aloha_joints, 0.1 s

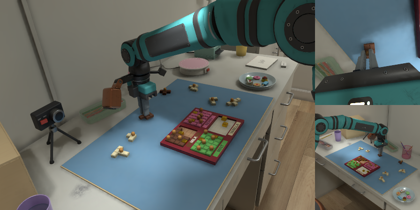R joints 10 23 88 0 69 -90, 851 -138 36, 0 0 -100, -98 17 0, 10. Camera 261 430 527, 59 -64 -50, -77 -64 -9
[0.174, 0.397, 1.544, 0.003, 1.199, -1.572, 0.09]

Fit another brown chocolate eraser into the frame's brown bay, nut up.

[0.174, 0.379, 1.528, 0.002, 1.230, -1.522, 0.00]
